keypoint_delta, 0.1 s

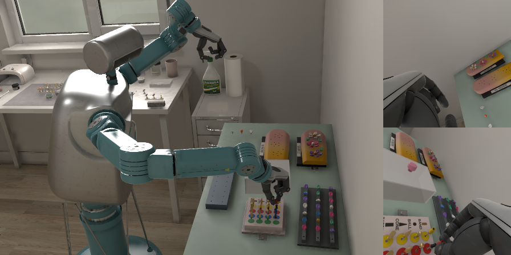R 175 800 1075, 5 100 3, 84 -6 54, 0, tips 15 35 124, 16 55 125, 7 44 71. L 29 543 1617, 0 100 0, -100 0 -9, 7, tips 18 -31 106, 18 -63 108, 7 -43 74. Base. Camera 879, -4 45 89, 100 9 0

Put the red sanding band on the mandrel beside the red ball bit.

R500504503t500503500i500497499m500500500 L500500500t500500500i501500500m500500500 B500500500
